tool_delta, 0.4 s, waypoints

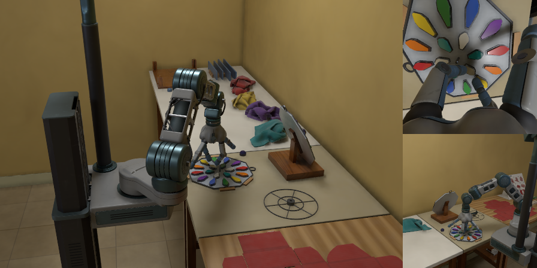R 47 842 1580, 0 100 -1, -70 1 71, 23, tips 0 -22 158, 124 0 138, 0 20 157, -124 0 138. Base. Camera 884, 0 42 91, 100 0 0

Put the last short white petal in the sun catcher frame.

R501500485499500500497t500503500i500500500m500500500r500500500 B500500500
